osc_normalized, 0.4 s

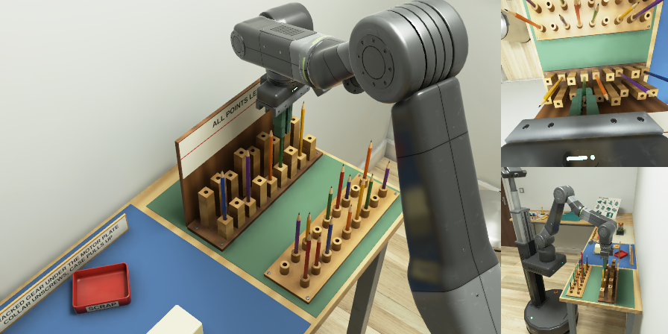R 622 -126 155, 0 1 -100, -23 97 1, 6. Base. Camera -34 456 890, 57 -44 -69, -61 -79 -1

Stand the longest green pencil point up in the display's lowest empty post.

[0.000, 0.000, 0.000, -0.001, -0.007, 0.000, 0.64, 0.000, 0.000, 0.000]
